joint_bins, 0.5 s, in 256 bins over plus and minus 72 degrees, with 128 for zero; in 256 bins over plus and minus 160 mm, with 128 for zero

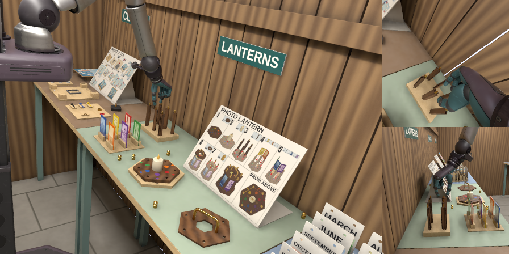R joints -17 61 -4 96 -41 -21 28, 585 184 174, 3 2 -100, 85 53 4, 19, tips 15 23 124, 15 71 126, 6 43 74, -10 40 66, -21 39 60. Torso joints 976. Base. Camera -48 -1111 646, 51 78 -37, 86 -48 16

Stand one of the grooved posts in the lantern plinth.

127 136 126 123 130 125 126 52 128 128 128 128 128 128 128 128 128 128 128 128 128 128 128 128 128 128 128
